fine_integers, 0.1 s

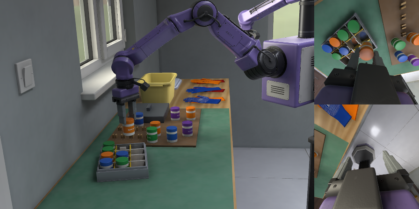R 513 -151 241, 0 0 -100, 0 -100 0, 94. L 311 690 154, 0 0 -100, 25 -97 0, 42. Base. Camera -914 1364 604, 80 -53 -28, -56 -83 -5
51256,-15136,24093,-31410,7,-4,9400,31101,69010,15391,31123,3936,49,4170,0,0,0

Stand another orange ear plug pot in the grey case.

51273,-15146,24087,-31416,7,-5,9400,27811,73817,14264,31187,3961,35,3188,-7,-3,1
